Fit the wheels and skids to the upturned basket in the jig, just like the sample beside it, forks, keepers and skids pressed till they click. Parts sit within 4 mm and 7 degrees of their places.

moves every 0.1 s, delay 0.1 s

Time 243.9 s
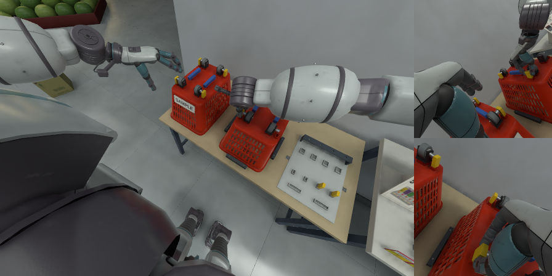C561 R543634359502600502563497578009t522537653i523578655m509556579e624549287 L454600378540591514415542468119t521514652i530370654m506370654e334533286

hold
Rt502511497i502490497
Rt501504499i501496499
Rt500499500i500501500
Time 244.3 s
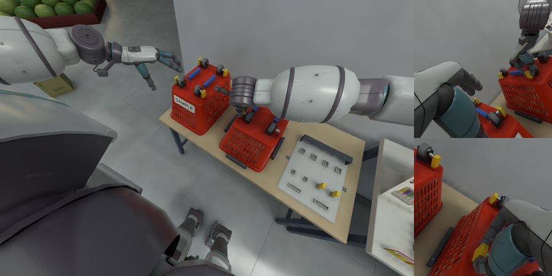C561 R543634359502600502563497578009t522537653i523578655m509556579e624549287 L454600378540591514415542469119t521514652i530370654m506370654e334533286

hold
Rt500499500
Ri500501500
Rt500497500i499503500
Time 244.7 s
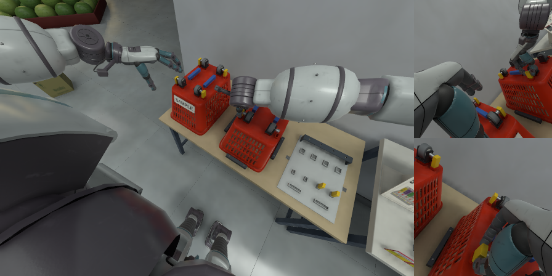C561 R543634359502600502563497578012t522535653i523580655m509556579e624549287 L454600378540591514415542469119t521514652i530370654m506370654e334533286

Rt500495500i499506500m500499504
Ri499504500m500500507
Rt500498500m500500507
R500498500m499500507
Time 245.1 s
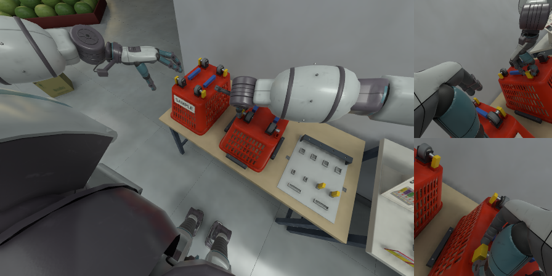C561 R543634359502600502563497578018t522532653i523584655m509555581e624549287 L454600378540591514415542469119t521514652i530370654m506370654e334533286

R500491500m499500503
R500483500m500500503
R500478500m500500503e502486499
R500479499e501485500
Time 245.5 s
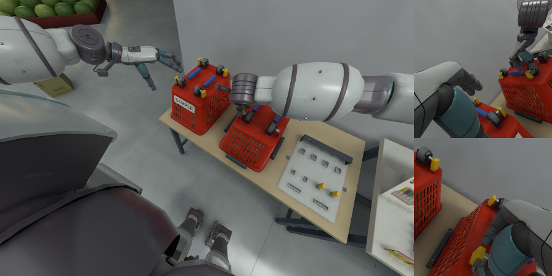C561 R543631359502600502563497578019t521530653i522585655m508555589e624547287 L454600378540591514415542469119t521514652i530370654m506370654e334533286

R500486500m500500502
Rm500500502
hold
hold
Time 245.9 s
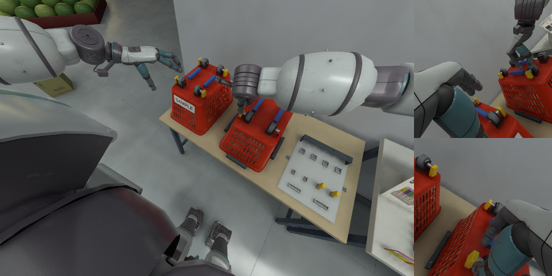C561 R543625359502600502563497578019t521530653i522585655m509555592e625543287 L454600378540591514415542469119t521514652i530370654m506370654e334533286

R500501500t500502500i500497500
R500502500t500505500i501494500
R500503501i501494500
R500503501t500504500i501494500
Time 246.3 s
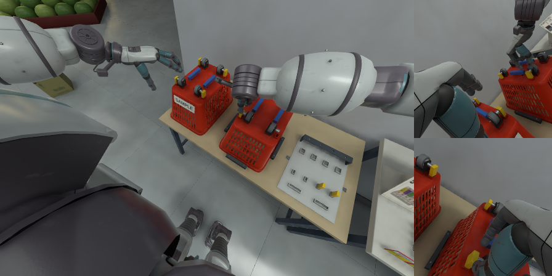C561 R543625359502600502563497578016t522533653i523582655m509555593e625543287 L454600378540591514415542469119t521514652i530370654m506370654e334533286

R501503500t500504500i501494500
R501503500t500504500i501494500
R500503500t500504500i501494500
R500503500t499504500i500494500
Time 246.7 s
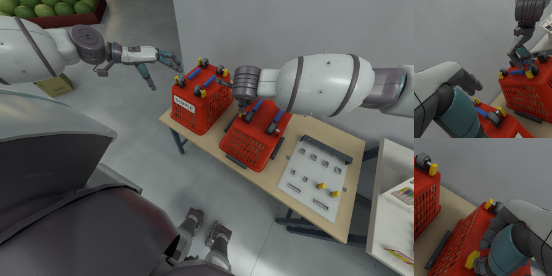C561 R543626359502600502563497578006t522538653i524575655m509555593e625544287 L454600378540591514415542469119t521514652i530370654m506370654e334533286

R500502501t499504500i500494500
R500503501t500504500i501494500
R500508500t500505500
R500513500t500505500i500497499
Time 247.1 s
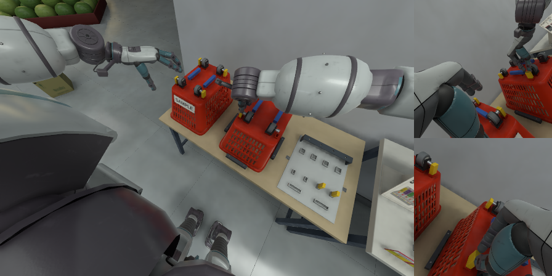C561 R543628359502600502563497578000t521543653i525568656m509555593e624545287 L454600378540591514415542469119t521514652i530370654m506370654e334533286

R500511500t500505500
R501509500t501505500
R501502500t501506500i500498500
R502495501t501505498i501493498m500499499e501493501
